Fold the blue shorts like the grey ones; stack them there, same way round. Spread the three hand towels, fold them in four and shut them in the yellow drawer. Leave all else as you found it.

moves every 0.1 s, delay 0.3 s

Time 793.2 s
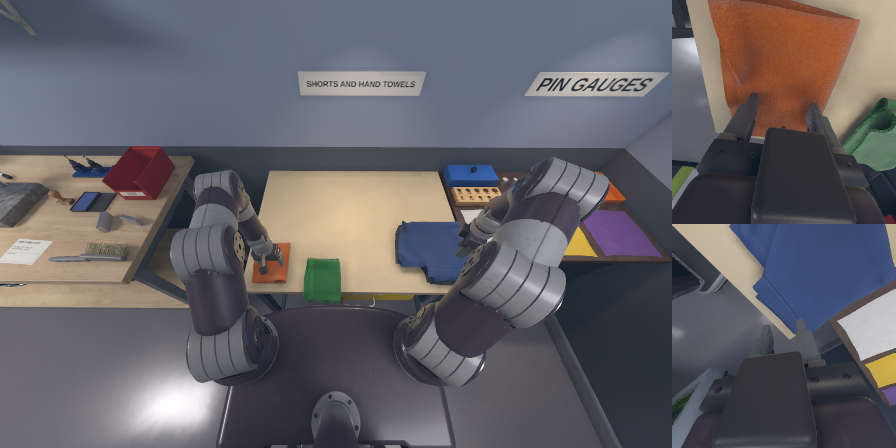C556 R612675342500600500550500586035e586562310 L437716349500600500600500499070e439590336 E500556

L500505499
L500506499
L500499499
hold
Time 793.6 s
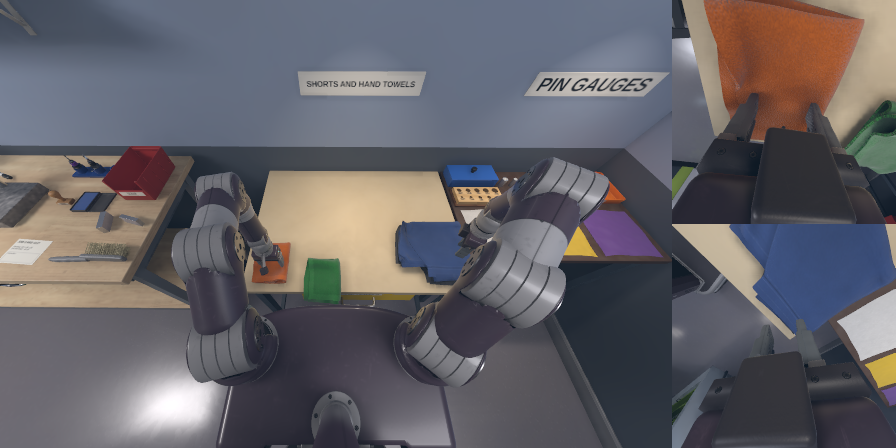C556 R612675342500600500550500586035e586562310 L436718349500600500600500499070e439592336 E500556

hold
L499500499
hold
hold
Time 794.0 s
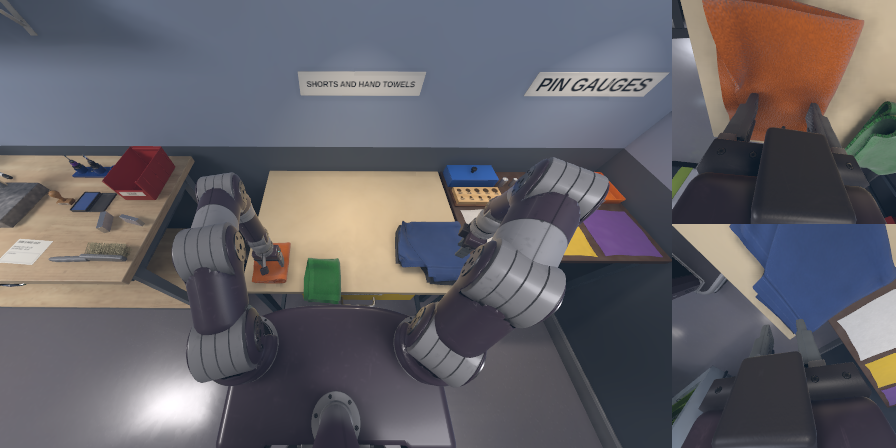C556 R612675342500600500550500586035e586562310 L437718349500600500600500499070e439592336 E500556

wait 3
L500500496
L501500492
L503500488
L504500485
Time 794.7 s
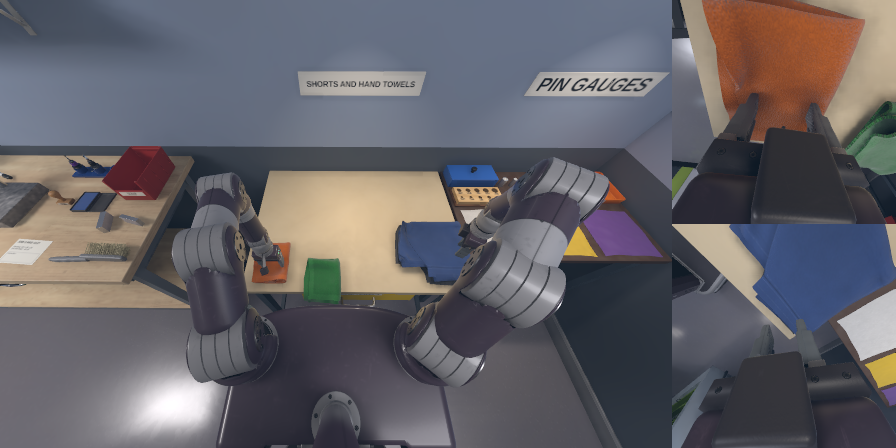C556 R612675342500600500550500586035e586562310 L436718349500600500600500499070e439592336 E500556

L504500483
L504500481
L505500481
L505501481
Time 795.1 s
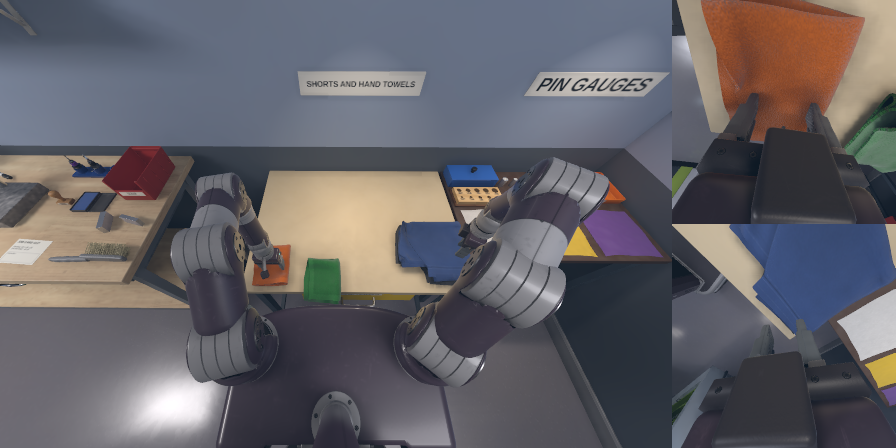C556 R612675342500600500550500586035e586562310 L438718345500600501600500499070e439591335 E500556

L504500481
L504500482
L504500484
L503500486
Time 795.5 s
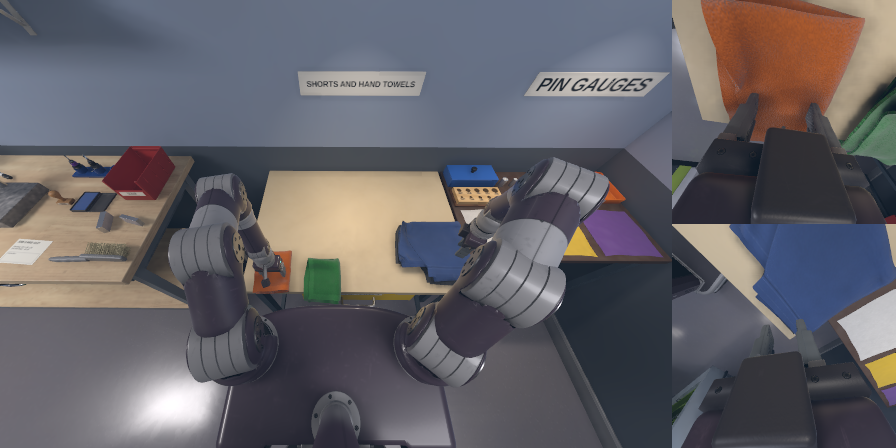C556 R612675342500600500550500586035e586562310 L440718337500600501600500499070e440591334 E500556

L502500489
L502500492
L501500495
hold
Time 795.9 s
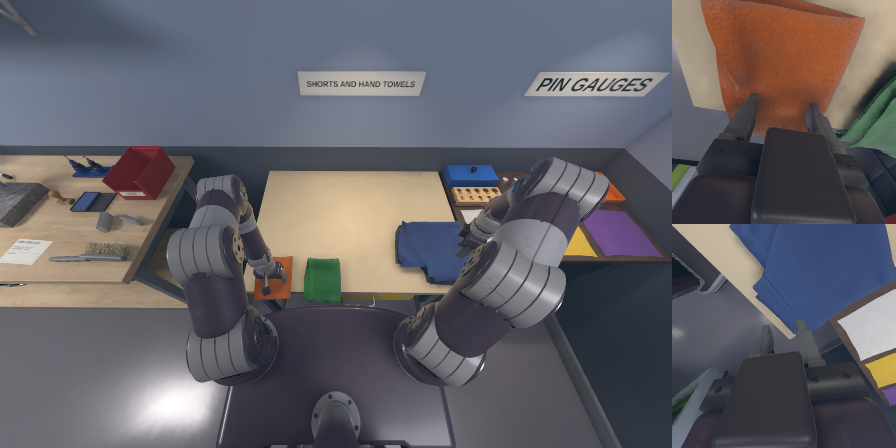C556 R612675342500600500550500586035e586562310 L441718331500600501600500499070e440591334 E500556

hold
hold
hold
L499491499
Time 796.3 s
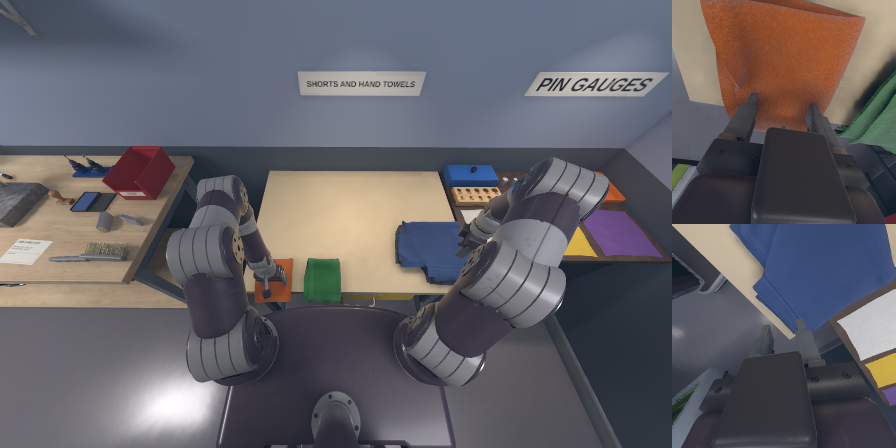C556 R612675342500600500550500586035e586562310 L442718329500600500600500499070e441591333 E500556

L499480499500500500497
L498469499500501500500
L496463498499502500497
L490462498499504500500
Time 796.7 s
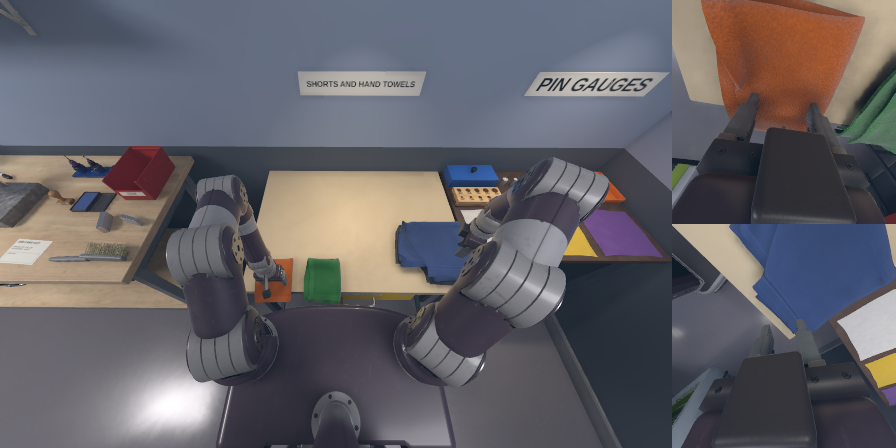C556 R612675342500600500550500586035e586562310 L442717329500600500600500499070e441590333 E500556

L483463498500506500497
L475465499500508500500
L470466499499508501497
L468468499499508501500
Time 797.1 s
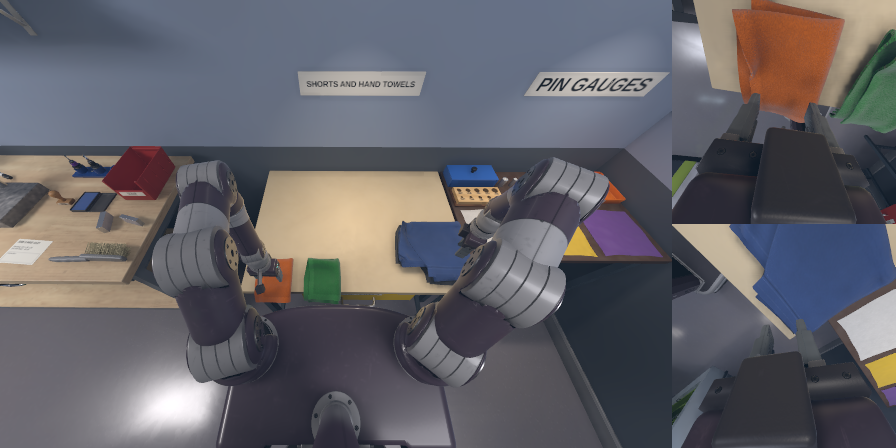C556 R612675342500600500550500586035e586562310 L440703329500600500600500496066e440575328 E500556

L468470498500508500496
L473476498500508500500
L479484498500507500500
L482488497499507500500
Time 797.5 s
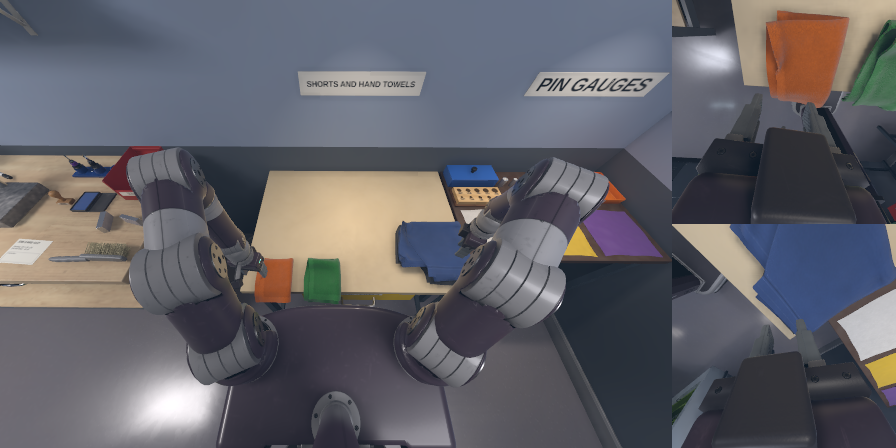C556 R612675342500600500550500586035e586562310 L429689329500600500599500485060e433562319 E500556

L481487497499507501497
L475483496500509501500
L469481494500511500500
L469483494500510500500
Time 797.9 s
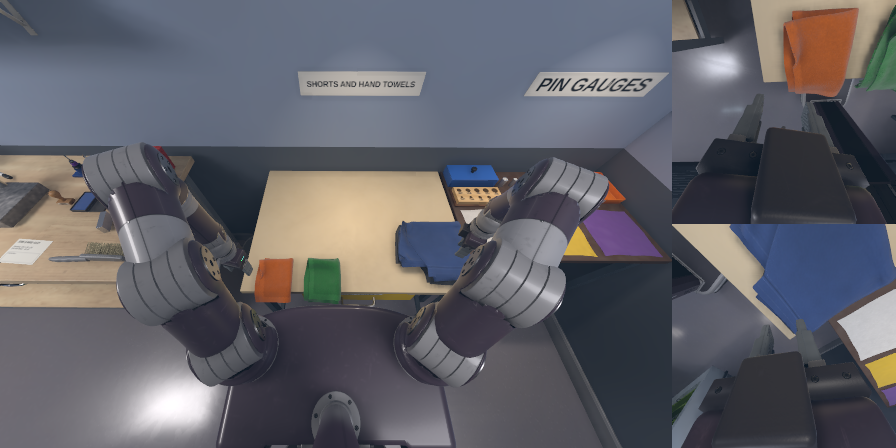C556 R612675343500600500550500586035e586562310 L420681328500600500597500474056e428556312 E500556

L475488495500508501500
L486494497
L495498499500502500497
hold
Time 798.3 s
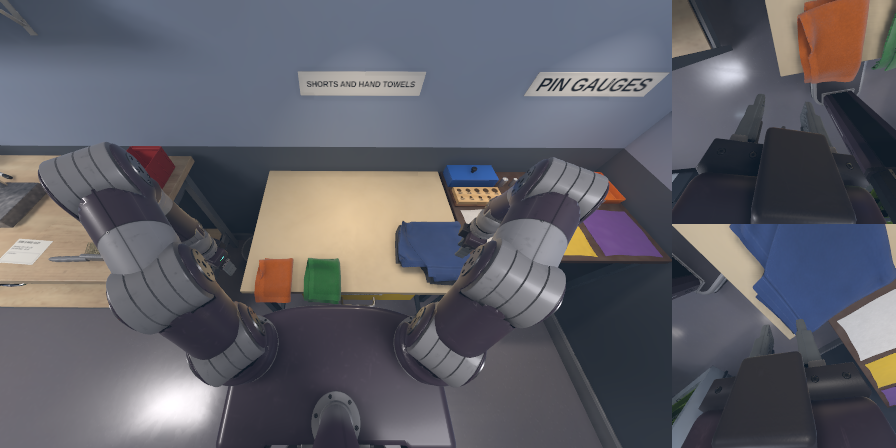C556 R612675343500600500550500586035e586562310 L409674327500600500592500461053e424552306 E500556

hold
Le495495510
hold
L500499499
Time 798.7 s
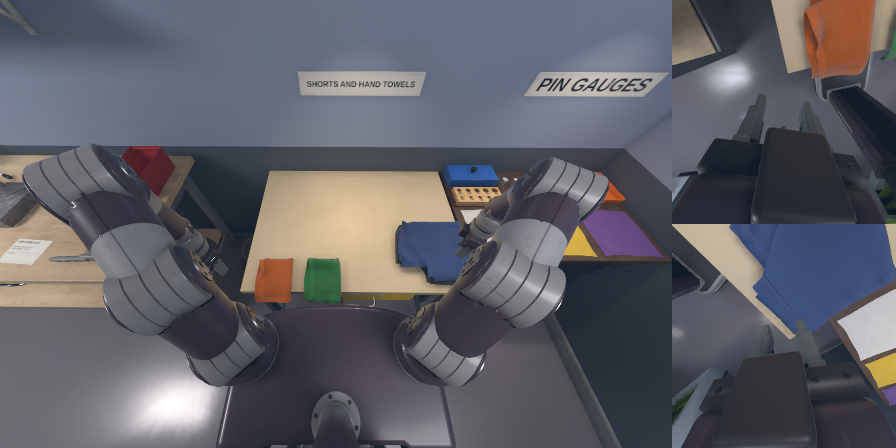C556 R612675343500600500550500586035e586562310 L405673326500600500590500457050e422551304 E500556

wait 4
L501500499
hold
hold
hold
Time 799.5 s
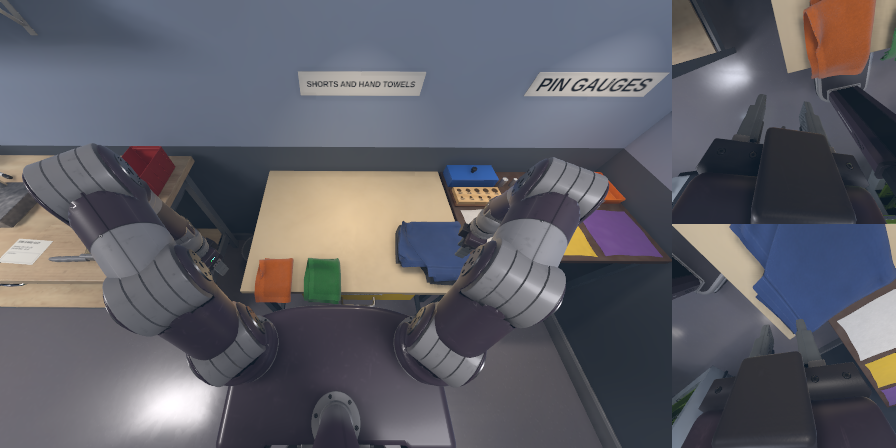C556 R612675343500600500550500586035e586562310 L405673326500600500590500457050e422551304 E500556

B498501500
B490505500
B479510500
B468515500
B459519500
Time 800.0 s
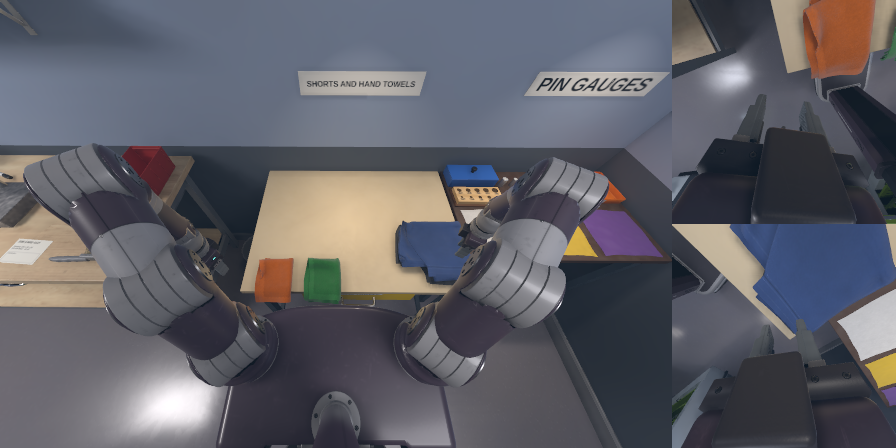C556 R612675342500600500550500587035e586562310 L405673326500600500590500457050e422551304 E500556

B450524501
B444526501
B440528500
B440529500
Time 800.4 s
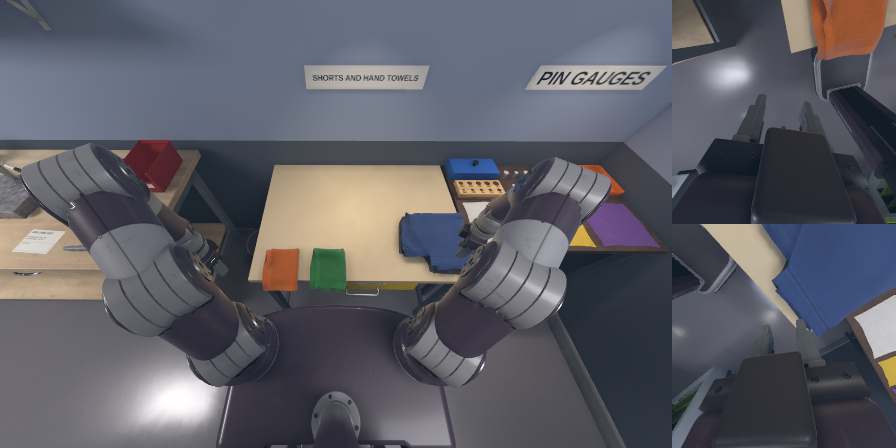C556 R612675342500600500550500587035e587561311 L405673325500600500590500457050e423551306 E500556

B439529500
B442528501
B447525501
B454522500
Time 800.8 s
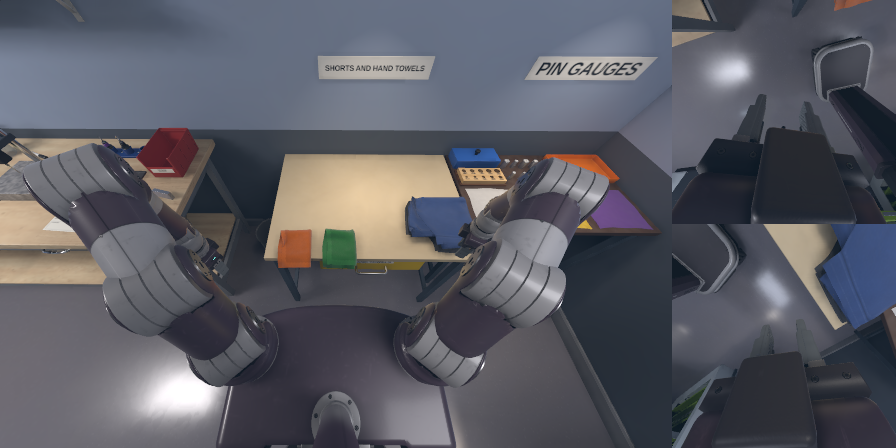C556 R612675342500600500550500586035e587562313 L405673326500600500590500457050e424551308 E500556

B462517500
B473513500
B484508500
hold
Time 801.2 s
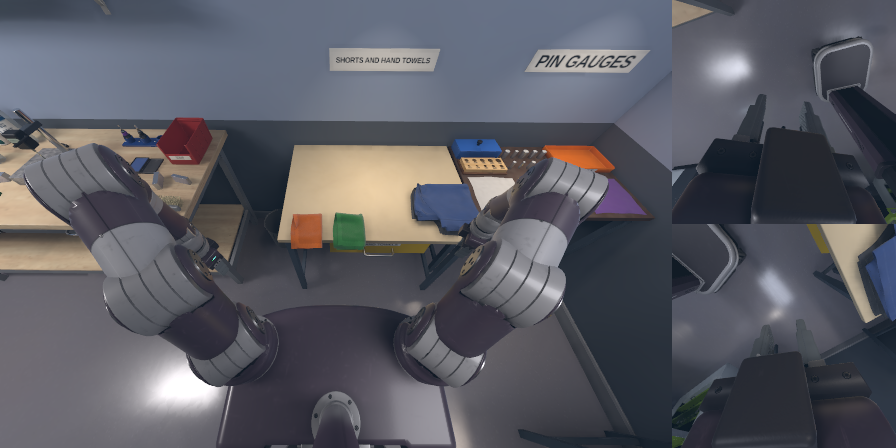C556 R613674343500600500550500586035e588562313 L405673327500600501590500457050e424551308 E500556

hold
hold
hold
hold
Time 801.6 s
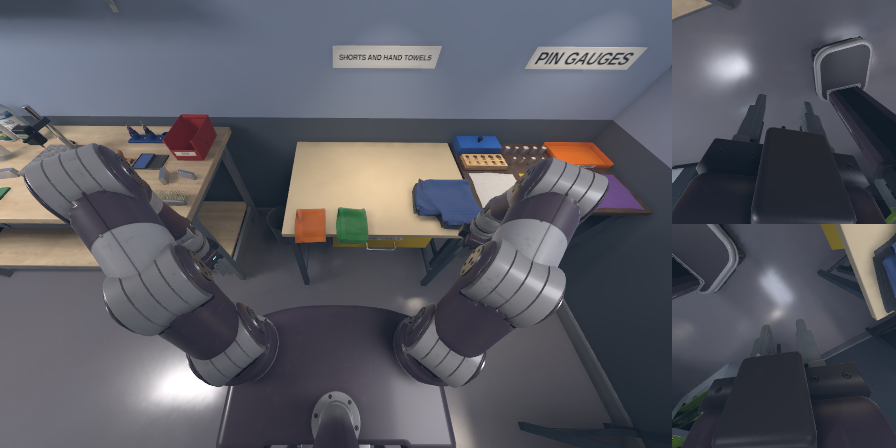C556 R613674343500600500550500586035e587562311 L405673327500600501590500457050e423551306 E500556

hold
hold
hold
hold
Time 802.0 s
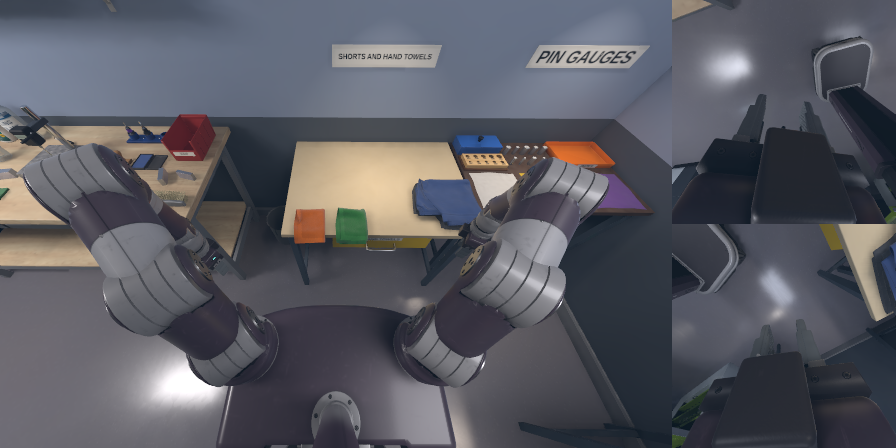C556 R612675342500600500550500587035e586562310 L405673326500600500590500457050e422551304 E500556

hold
hold
R500501498 L500502498
R500508499e500509500 L500508499e500509500
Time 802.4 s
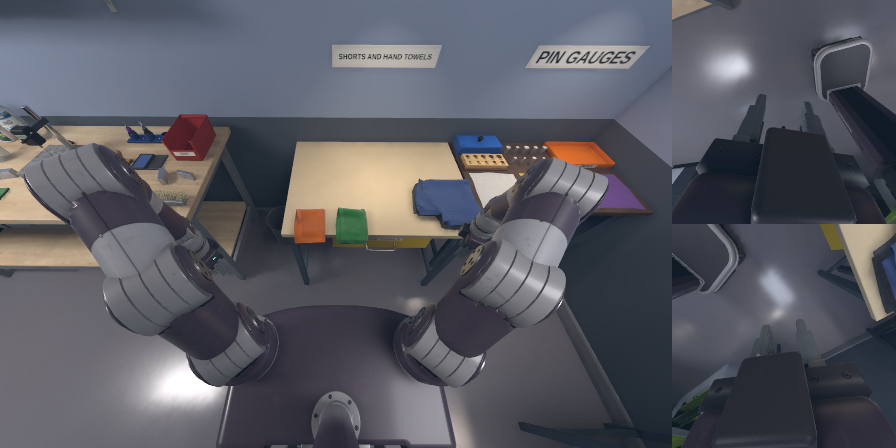C556 R612675343500600500550500586035e586562310 L405673326500600500590500457050e422551305 E500556

R500516499e500517500 L500516499e501517500
R499523499e500523500 L500522500e500523500
R500526499e501525502 L500526499e498526502
R500526499e501525502 L499526499e498525502
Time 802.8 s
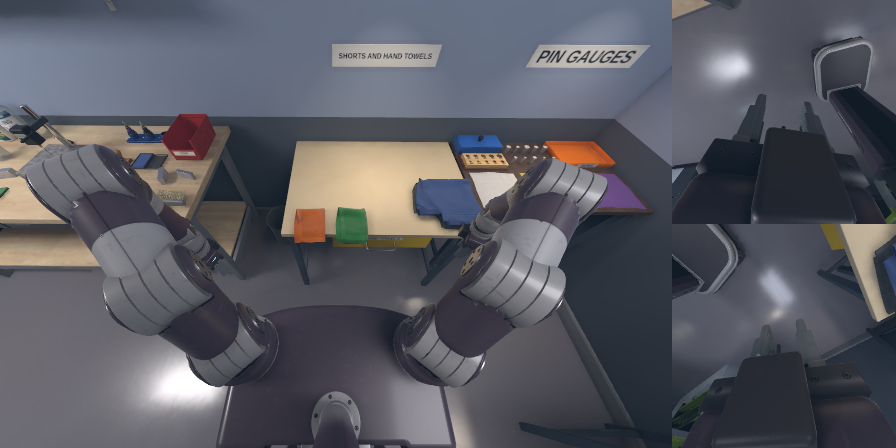C556 R612675343500600500550500586035e586561310 L405673326500600500590500457050e422551305 E500556

R500521499e500522500 L499522499e499522501
R500519499e499521499 L500519499e500520500
R500519499e500521500 L500519499e501520500
R500520499e500521500 L500520499e501521500
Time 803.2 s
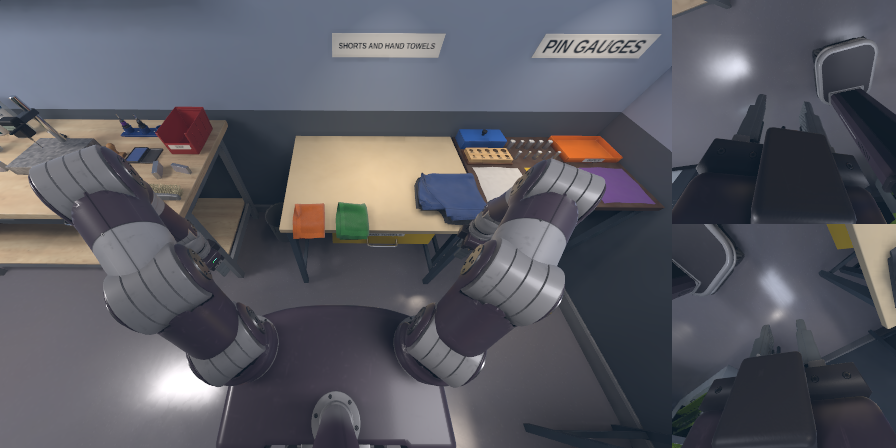C556 R612677342500600500550500586035e587562310 L405675326500600500590500457050e422552305 E500556

R500521499e500522500 L500521499e500522500
R500520499e499521500 L500520499e501521499
R500514499e498517498 L500514499e503517497
L500506499e503509497
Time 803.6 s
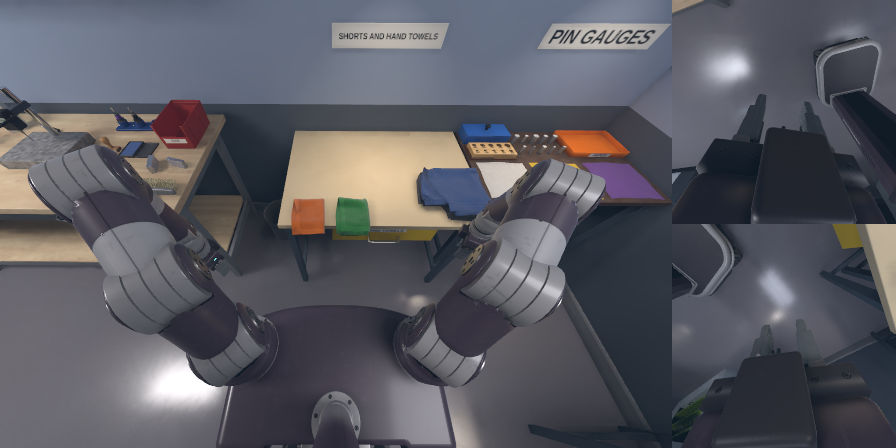C556 R612676343500600500550500586035e587562310 L405674326500600500590500457050e422551306 E500556

hold
hold
hold
hold
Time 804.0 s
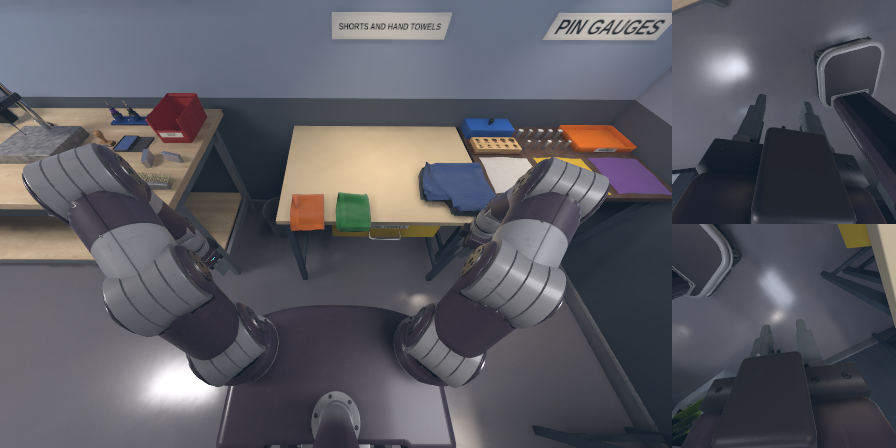C556 R612674342500600500550500587035e586561310 L405672326500600500590500457050e423551304 E500556

R496509507502498498508
R492518513504497497500
R489522516505496496500
R489521516506496496500
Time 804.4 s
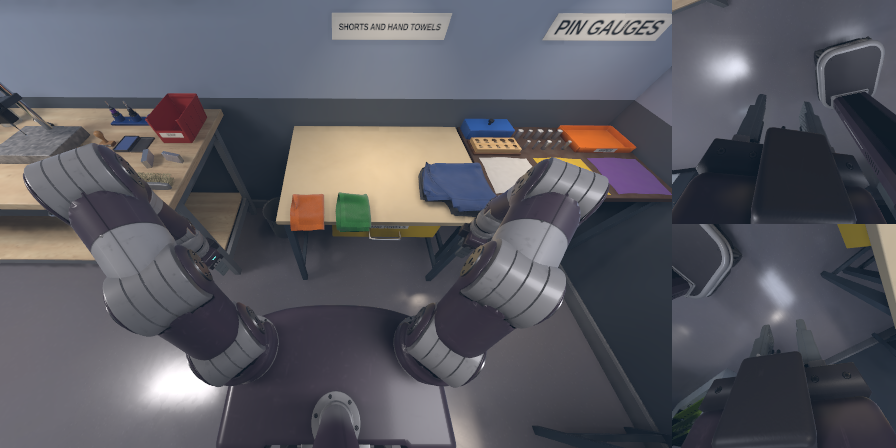C556 R612675343500600500550500587035e586562310 L405673326500600500590500457050e423551305 E500556

R488520515506496497500
R488519515506496497500
R487519514506496497500
R486518514506496496500
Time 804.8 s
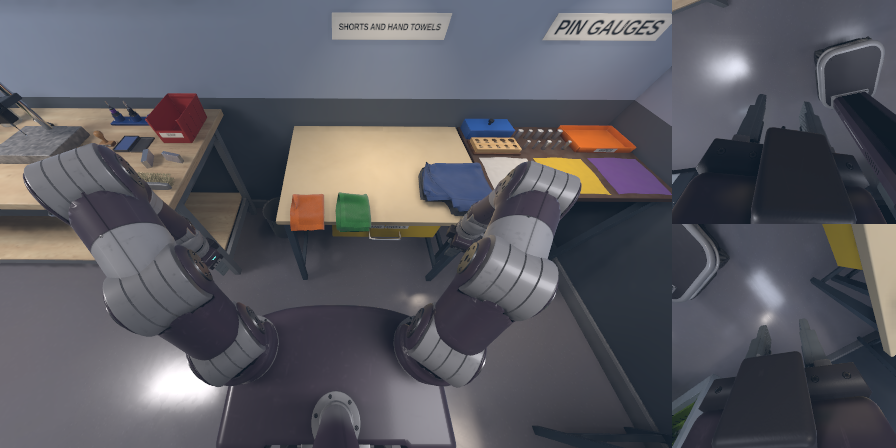C556 R608684350505600507545491589043e584567314 L405673326500600500590500457050e423551304 E500556

R486518512506496497500
R485518512506495497500
R484518514507495497500
R481519516509494496500e491516514 Le501500500
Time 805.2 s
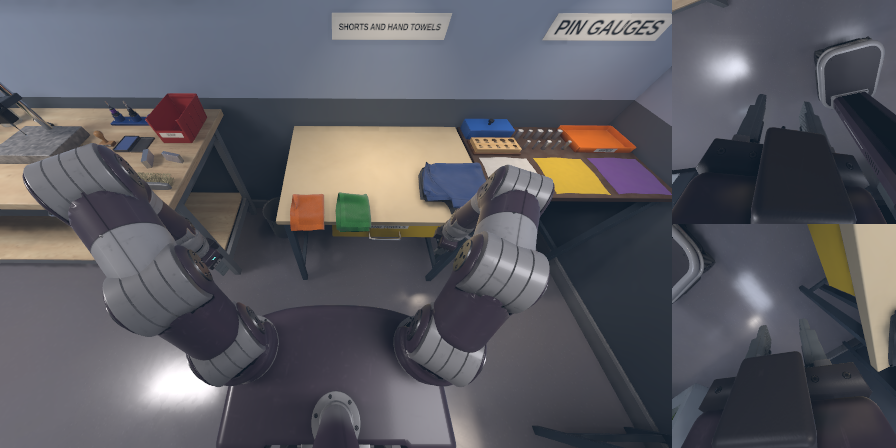C556 R603692356509598515539482590043e582573319 L405673326500600500590500457050e423551304 E500556

R478519518511492495500e489517515
R474519519512491495500
R471517519513491496500
R470515517514491497500
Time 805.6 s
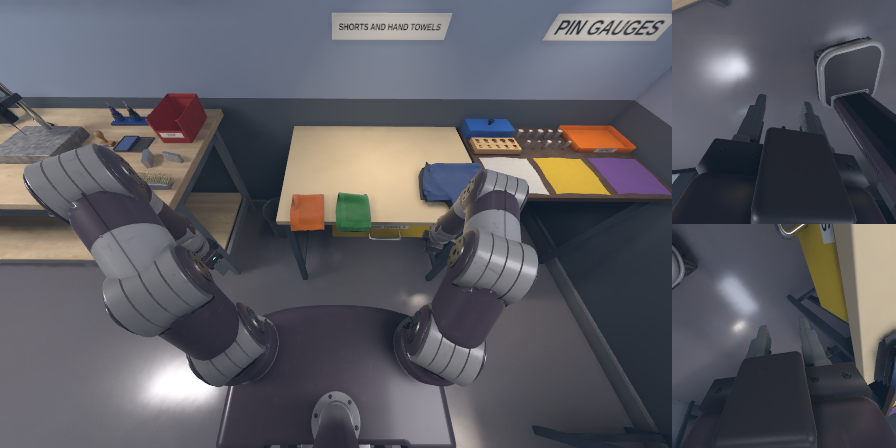C556 R596700362513596526530471591043e578579324 L405673326500600500590500457050e423551304 E500556

R468513514514490498500
R466512512514490499500
R464510510514490500500
R463508507515490501500
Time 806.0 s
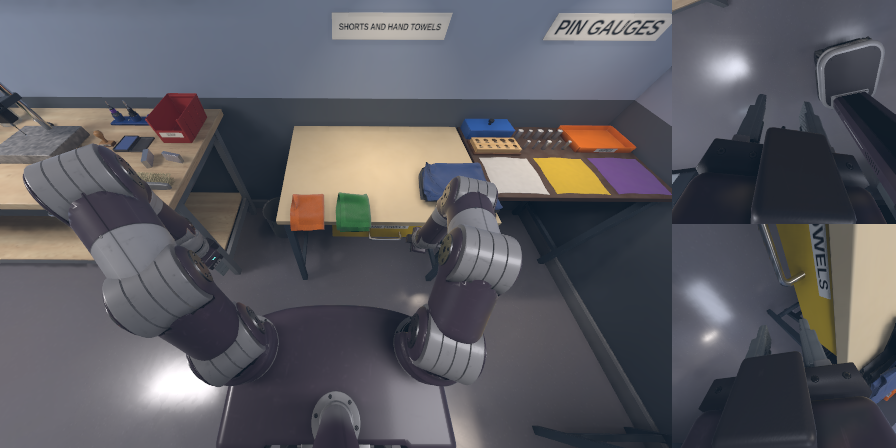C556 R584708370513588545516453587043e572588328 L405673326500600500590500457050e423551304 E500556

R463505502515490502500
R466502497514491502500
R479500496509494501500
R492500497
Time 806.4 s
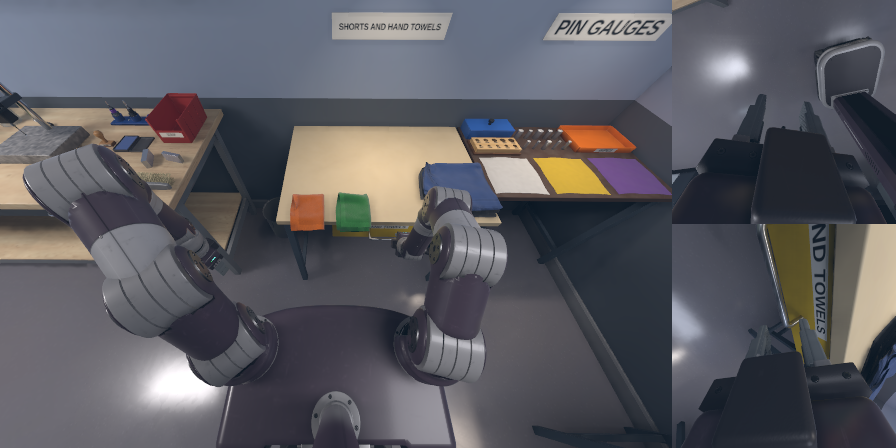C556 R569712374506577563504437577043e565597330 L405673326500600500590500457050e423551304 E500556

hold
hold
hold
hold
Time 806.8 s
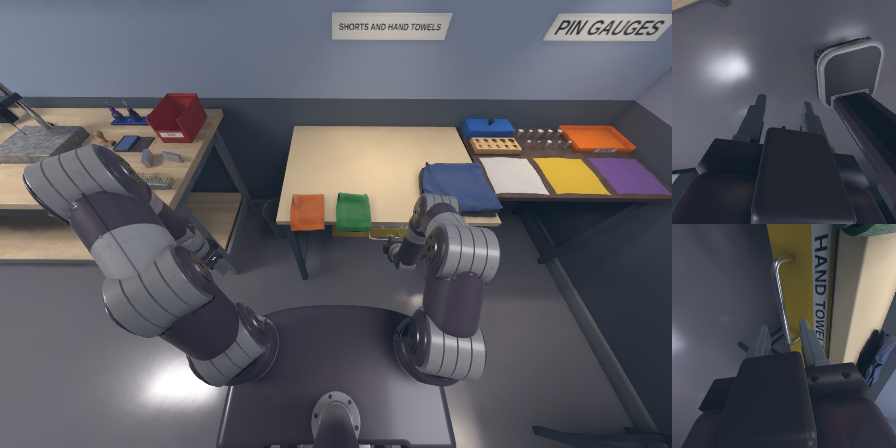C556 R562712373501571571500429571043e561602330 L405673326500600500590500457050e423551304 E500556

R501499500
R502499500
R502500500
hold
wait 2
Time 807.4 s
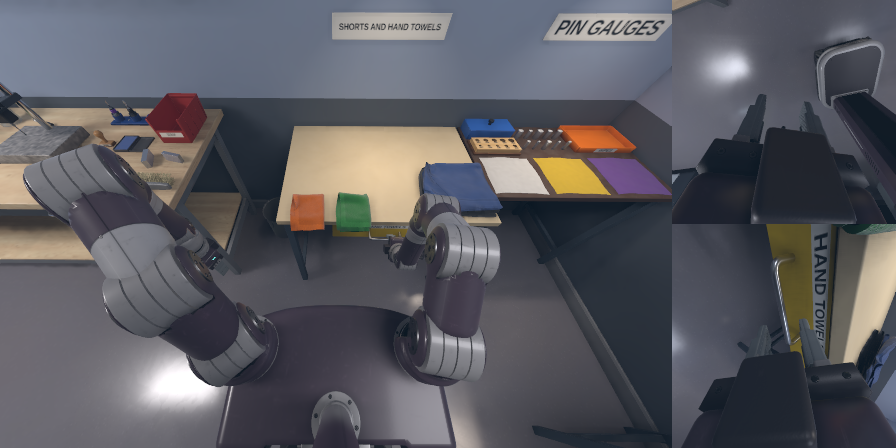C556 R562712373501571571500429571043e561602330 L405673326500600500590500457050e423551304 E500556

R500505505500500500497
R500511512500500500495
R499514514
R499514515
R500514514500501501500
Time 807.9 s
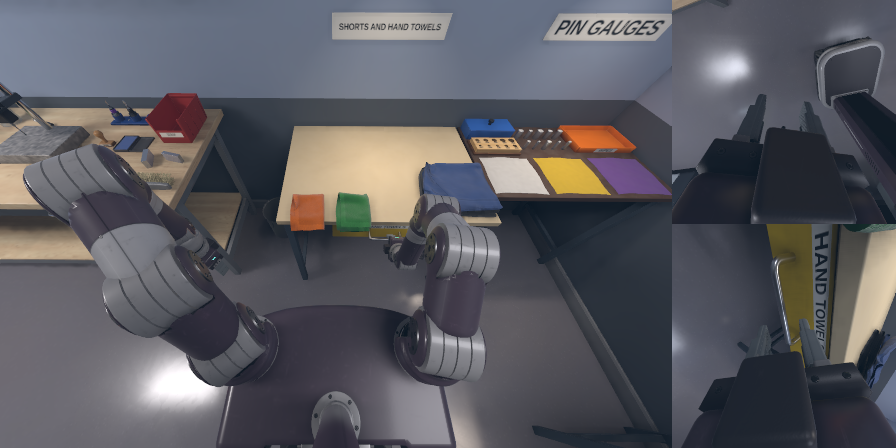C556 R562713374501571571500429571040e561603331 L405673326500600500590500457050e423551304 E500556

R500512513
R500507507
hold
hold
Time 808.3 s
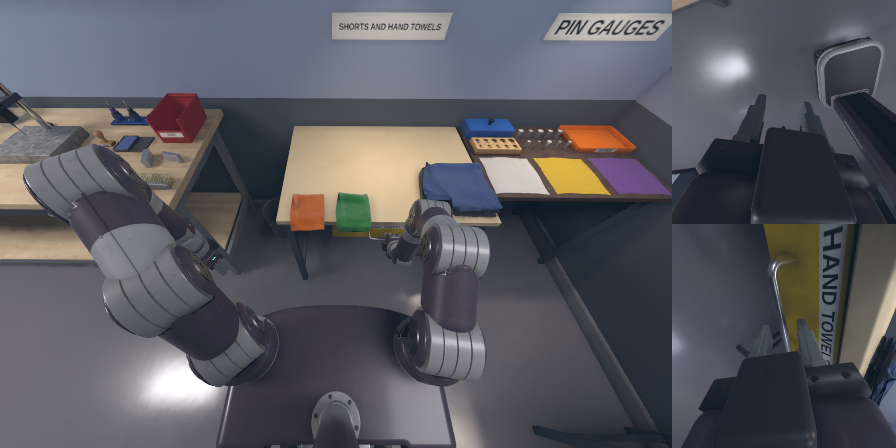C556 R562720381501571571501429571038e560610332 L405673326500600500590500457050e423551304 E500556

hold
hold
R500499499500500500462
hold
hold
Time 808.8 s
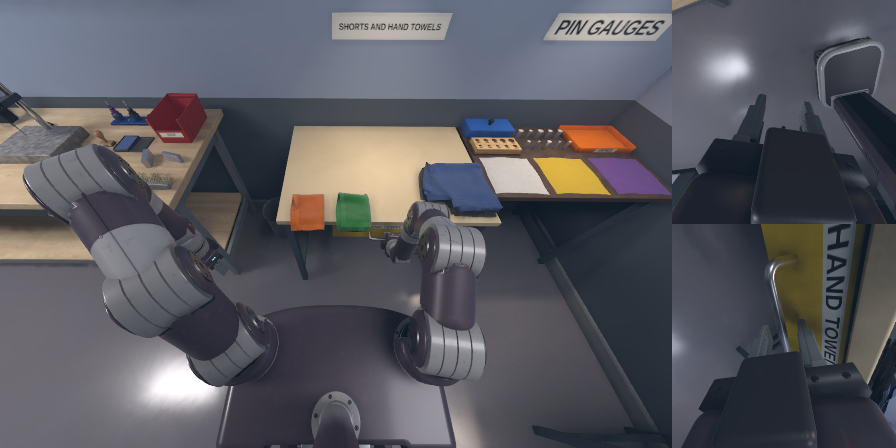C556 R562722383501571571501429571038e560612333 L405673326500600500590500457050e423551304 E500556

hold
hold
hold
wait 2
R500500498
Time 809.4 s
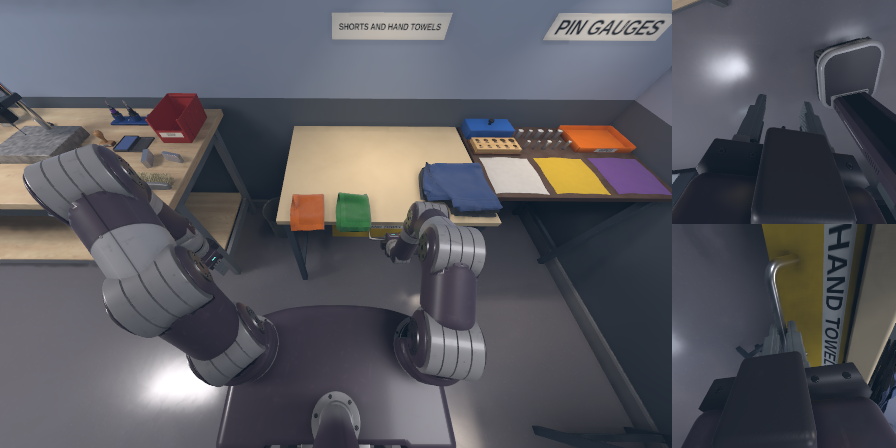C556 R562722383501571571501429571012e560612332 L405673326500600500590500457050e423551304 E500556

R500500496499500500500
R500500491
R500500485497500501500
R500500479496500501500
R500501476496500500500
R500501474495500500500
R501501473494500500500
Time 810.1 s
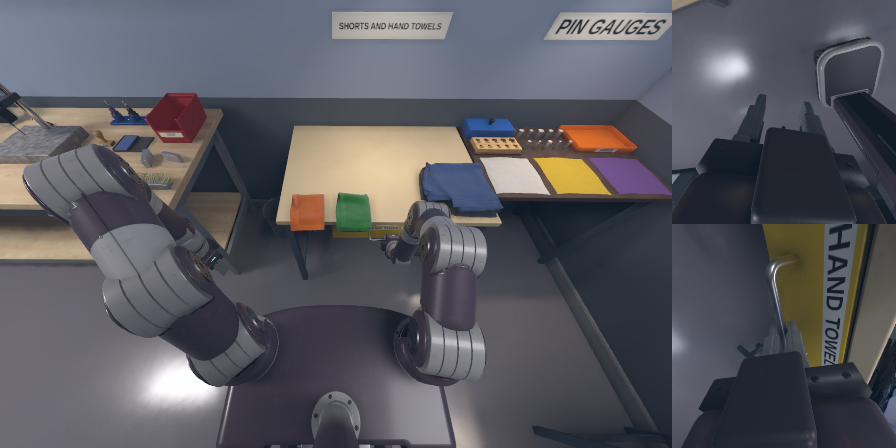C556 R562722380501572570501430572012e560611331 L405673326500600500590500457050e423551303 E500556

R501501473494500500500
R501501471494500500500
R501501469493500500500
R501502465493500500500
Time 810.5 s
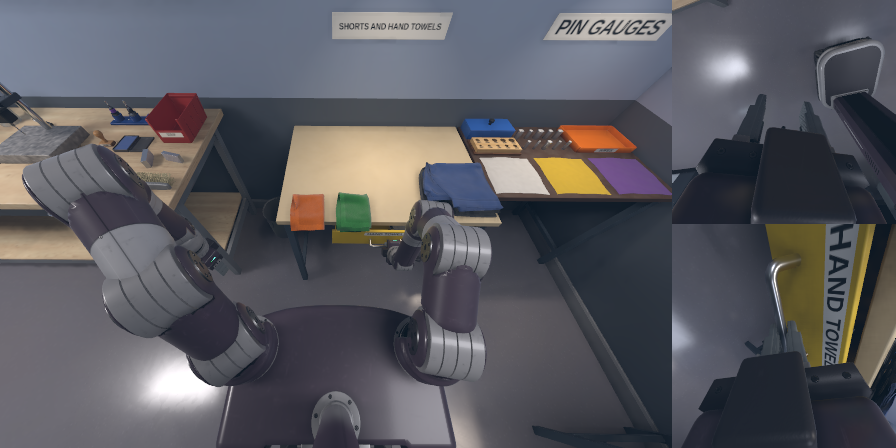C556 R562722371500575566500434575012e561609331 L405673326500600500590500457050e423551303 E500556

R501502462492501500500
R501502459491501500500
R502502458491501500500
R502502457491501500500
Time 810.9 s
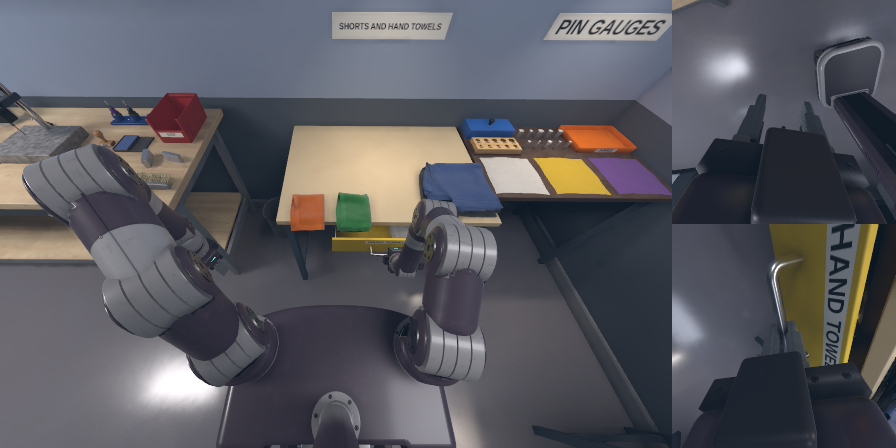C556 R561722360500580560500440580012e562607329 L405673326500600500590500457050e423551303 E500556

R501502457490502500500
R501502457489503500500
R500501457489503501500
R500501459490502501500
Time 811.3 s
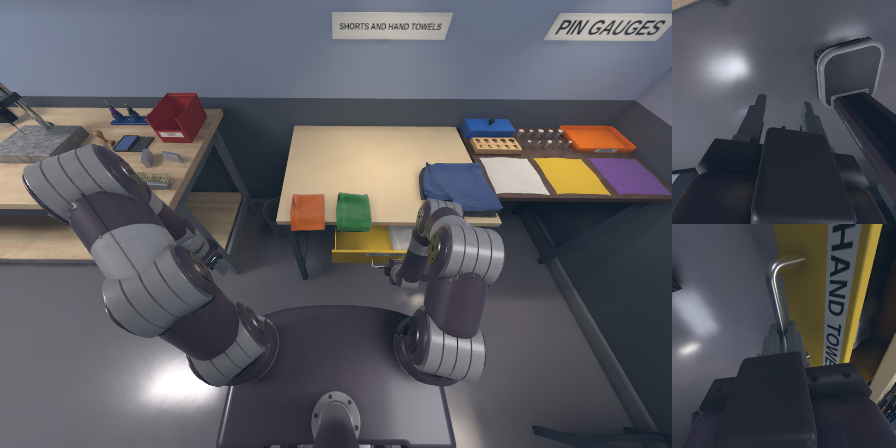C556 R561722345501585552501448585012e564605327 L405673326500600500590500457050e423551304 E500556

R500501463492502501500
R500501467493502501500
R500501469493502501500
R500501473494502501500
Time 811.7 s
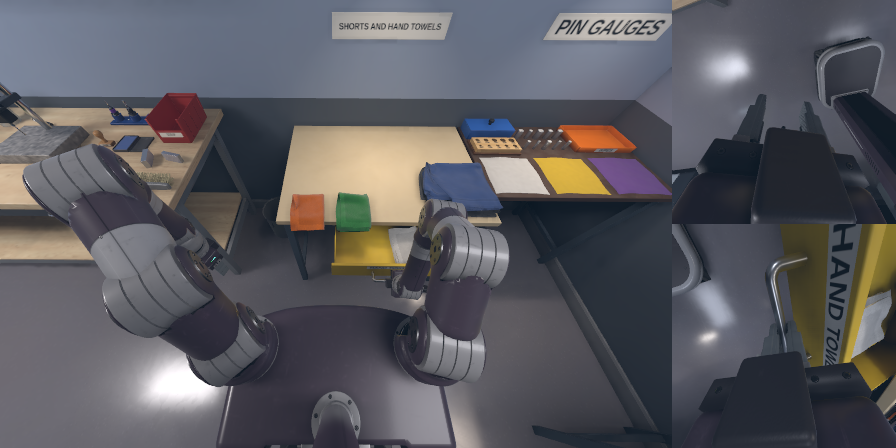C556 R561722331502591541501459591012e564603326 L405673326500600500590500457050e423551304 E500556

R500501478495502501500
R500501482495502501500
R500501486
hold
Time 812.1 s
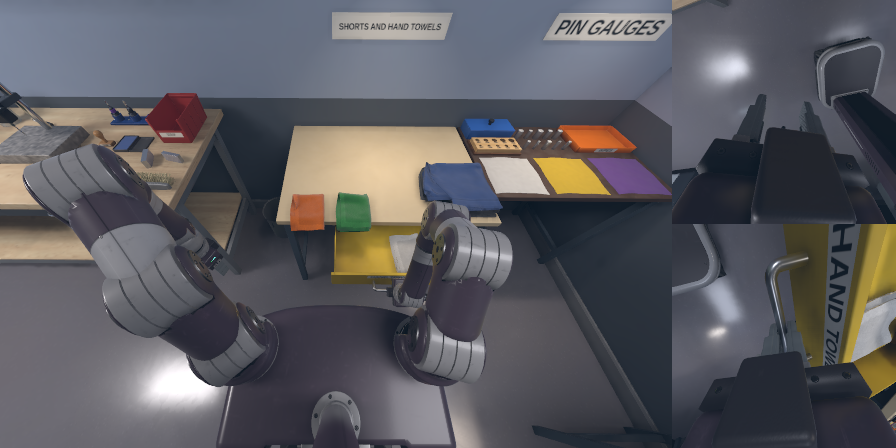C556 R561722322503593536501464593012e565603324 L405673326500600500590500457050e423551304 E500556

hold
hold
R501499499500500500500
hold
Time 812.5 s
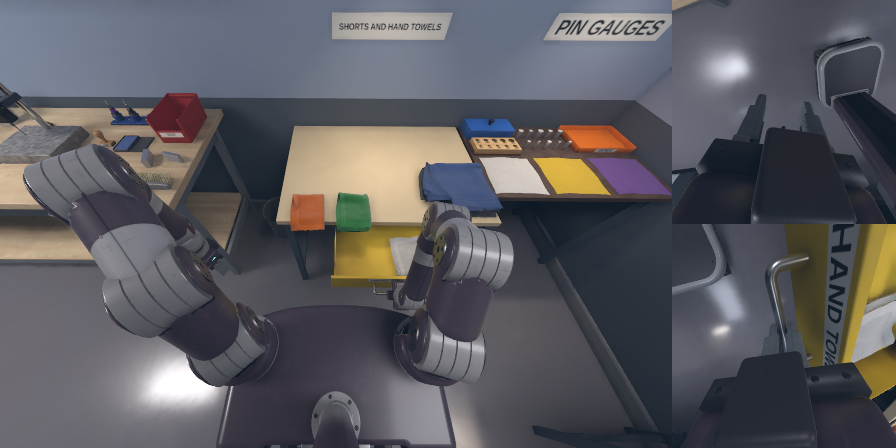C556 R561722319503594534501466594012e566603324 L405673326500600500590500457050e423551304 E500556

hold
hold
hold
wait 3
R500499499500500500522
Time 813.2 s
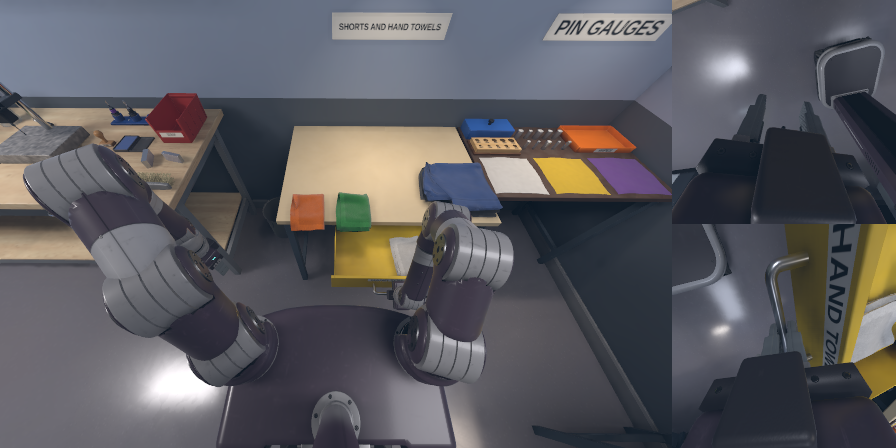C556 R561722319503594534501466594012e566603324 L405673326500600500590500457050e423551304 E500556

hold
hold
R501500500
R501498499498500501500
R500491494492501502500
